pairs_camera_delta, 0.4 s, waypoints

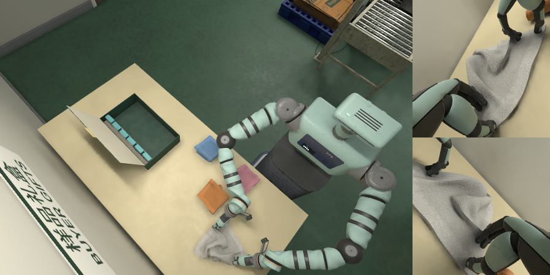R 73 427 1179, -8 41 91, -77 56 -31, 27, tips 12 20 104, 18 59 105, 4 59 105. L 165 576 1119, -7 41 91, 98 -12 13, 27, tips 12 -20 104, 18 -59 106, 4 -59 105. Base. Camera 1257, 7 -41 -91

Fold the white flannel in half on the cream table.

R: position x=-1 y=+1 z=+3 grip=-25 thumb thumb_x=+2 thumb_y=+18 thumb_z=-5 index index_x=+0 index_y=-12 index_z=-3 middle middle_x=+0 middle_y=-5 middle_z=-2 | L: position x=-1 y=+1 z=+3 grip=-24 thumb thumb_x=+1 thumb_y=-15 thumb_z=-3 index index_x=+0 index_y=+10 index_z=-3 middle middle_x=+0 middle_y=+5 middle_z=-1
